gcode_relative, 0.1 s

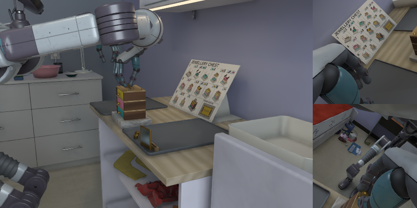R 588 3 198, -1 0 -100, -96 -29 1, 7, tips 21 45 152, 33 72 154, 8 72 153. L 501 412 270, 5 -1 -100, -97 23 -5, 28, tips 22 -34 153, 34 -83 155, 9 -82 154. Base. Camera 529 -1208 388, 15 96 -23, 99 -15 0

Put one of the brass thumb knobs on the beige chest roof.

T1 G91 G1 X-1.1 Y-0.8 Z-2.4 A0.0 B0.0 C0.0 S0.0
T2 G91 G1 X0.0 Y0.0 Z0.0 A0.0 B0.0 C0.0 S28.4
